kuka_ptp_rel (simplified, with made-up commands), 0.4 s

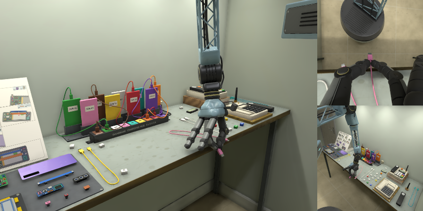R joints -47 69 -11 112 50 25 -132, 393 290 829, -32 -7 -95, -52 84 11, 0, tips 0 -11 175, 30 124 158, 0 12 178, -30 128 154. Torso joints 769. Base. Camera -398 589 1231, 95 -9 -29, -9 -100 0

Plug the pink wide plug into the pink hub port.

PTP_REL {A1 -1.92, A2 -9.62, A3 -0.51, A4 11.88, A5 4.17, A6 -4.05, A7 -4.59}
GRIP(0.5)
